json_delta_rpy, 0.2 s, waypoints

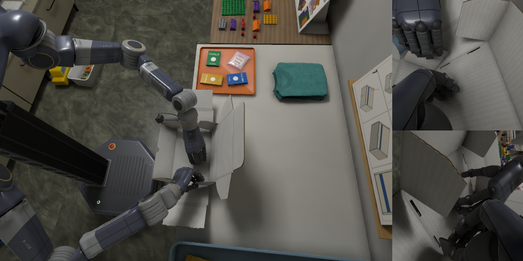R 567 -110 51, 56 1 -83, -9 99 -5, 0, tips 13 38 124, 21 52 125, 3 51 125, -12 50 122, -28 50 110. L 541 22 16, 1 -1 -100, -27 96 -1, 81, tips 15 1 124, 21 -94 125, 4 -95 125, -12 -95 121, -27 -96 107. Base. Camera 654 -251 901, -11 38 -92, 99 9 -8

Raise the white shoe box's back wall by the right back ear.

{"right": {"position": {"x": -9.4, "y": -0.8, "z": -16.5}, "rotation": {"roll": 0.4, "pitch": -3.1, "yaw": 0.7}, "thumb": {"thumb_x": 5.9, "thumb_y": 12.0, "thumb_z": -4.0}, "index": {"index_x": -0.8, "index_y": -4.1, "index_z": -2.3}, "middle": {"middle_x": 0.3, "middle_y": -1.8, "middle_z": -1.2}, "ring": {"ring_x": 0.0, "ring_y": -2.2, "ring_z": -0.9}, "little": {"little_x": 0.2, "little_y": 0.7, "little_z": 0.0}}, "left": {"position": {"x": -2.7, "y": 0.7, "z": -19.1}, "rotation": {"roll": 0.5, "pitch": 0.9, "yaw": -0.3}, "grip": 0.83, "thumb": {"thumb_x": 1.1, "thumb_y": -6.1, "thumb_z": 2.0}, "index": {"index_x": -0.1, "index_y": -0.1, "index_z": 0.0}, "middle": {"middle_x": -0.7, "middle_y": -9.7, "middle_z": 1.3}, "ring": {"ring_x": 0.0, "ring_y": 0.2, "ring_z": -0.3}, "little": {"little_x": -0.2, "little_y": -0.6, "little_z": -0.5}}, "base": {"forward": 0.2, "left": 0.0, "turn_left": 0.0}}
